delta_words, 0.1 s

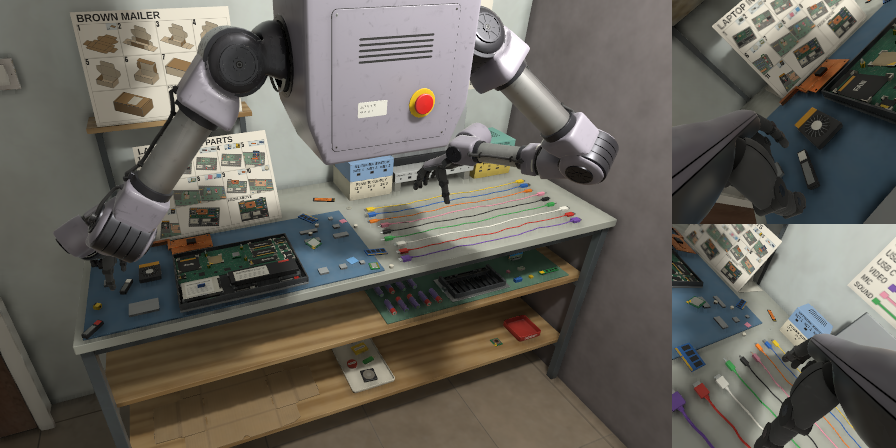R 287 642 1248, 0 100 0, -58 0 81, 96, tips 15 -12 123, 26 105 124, 5 106 125, -16 106 122, -40 102 103. L -581 764 1000, 0 100 2, 15 2 -99, 42, tips 15 -8 124, 24 -85 126, 5 -43 74, -11 -40 66, -27 -38 60. Base. Camera 814, 0 52 86, 100 0 0

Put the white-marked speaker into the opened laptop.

Rt500500500i500500500m500500500r500500500 L right 3 down 3 away 1 tipaway 0 close 1t500500500i500499500m500500500r500500500l500500501
